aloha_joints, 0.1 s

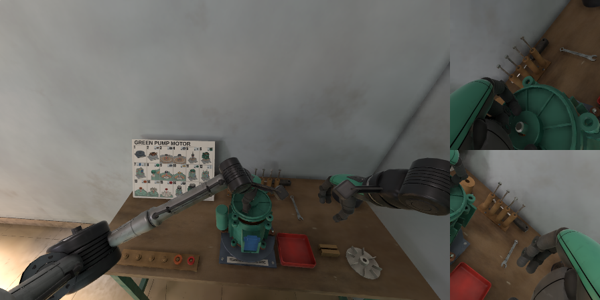R joints 47 82 -50 137 55 -66 51, 400 -238 318, 1 -1 -100, 99 13 0, 39, tips 15 20 124, 24 74 126, 6 73 125, -10 40 66, -21 39 59. L joints 44 20 -57 107 25 -83 43, 457 -36 241, -3 -2 -100, -94 35 2, 25, tips 17 -20 108, 16 -75 108, 6 -45 62, -10 -43 56, -22 -42 51. Torso joints 375. Base. Camera 98 10 691, 82 9 -57, 11 -99 0
[0.762, 0.344, -0.996, 1.861, 0.430, -1.451, 0.747, 0.26, 0.017, -0.020, 0.108, 0.016, -0.075, 0.108, 0.006, -0.045, 0.062, -0.010, -0.043, 0.056, -0.022, -0.042, 0.051, 0.821, 1.433, -0.874, 2.387, 0.959, -1.155, 0.885, 0.41, 0.015, 0.020, 0.124, 0.024, 0.074, 0.126, 0.006, 0.073, 0.125, -0.010, 0.040, 0.066, -0.021, 0.039, 0.059, 0.375, 0.000, 0.000, 0.000]

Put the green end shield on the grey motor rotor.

[0.755, 0.345, -1.000, 1.856, 0.423, -1.440, 0.748, 0.11, 0.018, -0.045, 0.096, 0.021, -0.050, 0.096, 0.006, -0.045, 0.063, -0.011, -0.043, 0.055, -0.021, -0.041, 0.052, 0.821, 1.434, -0.874, 2.389, 0.959, -1.155, 0.886, 0.41, 0.015, 0.020, 0.124, 0.023, 0.074, 0.126, 0.006, 0.073, 0.125, -0.010, 0.040, 0.065, -0.021, 0.039, 0.059, 0.375, 0.000, 0.000, 0.000]
